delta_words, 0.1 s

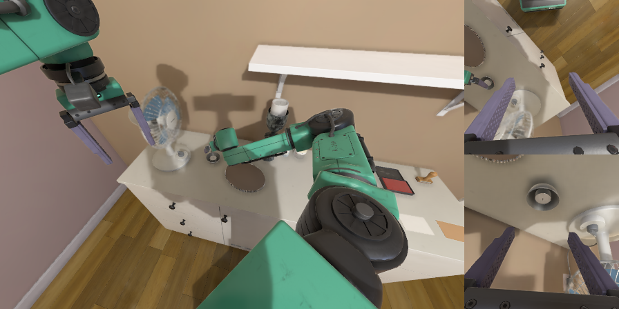R -81 515 525, -28 76 58, -90 0 -43, 80. L -228 241 246, 0 100 0, -76 0 -65, 80. Camera 1478, 0 73 69, 100 0 0

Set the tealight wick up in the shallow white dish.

R right 3 up 6 near 6 tipaway 0 open 1 L away 1 tipaway 0
